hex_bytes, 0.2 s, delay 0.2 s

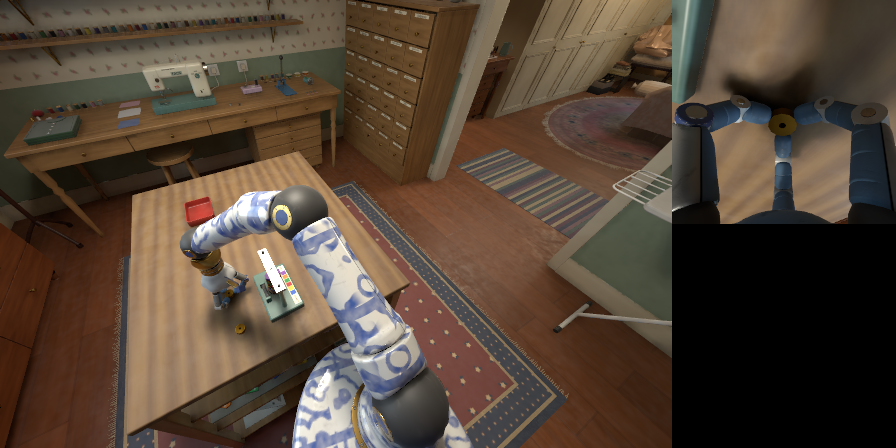R -329 717 390, 0 100 0, -86 0 -51, 26, tips 0 -22 132, 18 9 132, -18 9 132. Base. Camera 720, 0 72 70, 100 0 0

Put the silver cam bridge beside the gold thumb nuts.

800800800800800800BB2800800800800800800800800800800800800
